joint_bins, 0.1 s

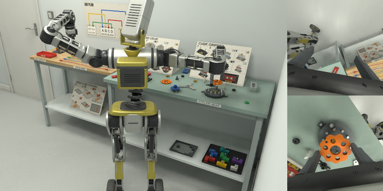R joints 90 128 -87 112 -89 92 134, 157 -566 105, 0 0 -100, -51 86 0, 83. L joints 22 122 -1 106 -54 102 -52, 285 425 317, 0 0 -100, 91 41 0, 110. Torso joints 398. Base. Camera -1481 -48 778, 90 -1 -43, -1 -100 0

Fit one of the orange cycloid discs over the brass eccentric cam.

128 128 124 128 127 124 128 176 128 128 128 128 128 128 128 255 128 128 128 128
